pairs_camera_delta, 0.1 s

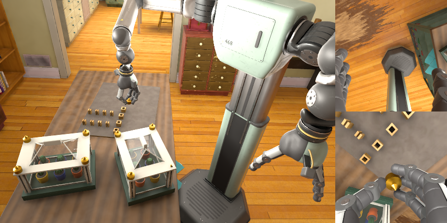R -190 -53 1146, -6 78 62, 69 -42 59, 20, tips 0 -16 144, 23 9 144, 0 22 147, -23 10 144. L 290 161 589, -6 79 62, -91 -30 29, 126, tips 0 76 145, 23 -74 147, 0 -74 147, -23 -74 147. Base. Camera 847, 6 -79 -61

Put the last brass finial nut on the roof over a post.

R: position x=+23 y=+20 z=-38 rotation rx=+0.6 ry=-7.1 rz=-5.5 grip=-15 thumb thumb_x=+0 thumb_y=+8 thumb_z=-2 index index_x=+0 index_y=+0 index_z=+0 middle middle_x=+0 middle_y=-15 middle_z=-5 ring ring_x=+0 ring_y=+0 ring_z=+0 | L: position x=+0 y=+0 z=+0 rotation rx=+0.0 ry=+0.0 rz=+0.0 | base forward=+0 left=+0 turn_left=+0.0
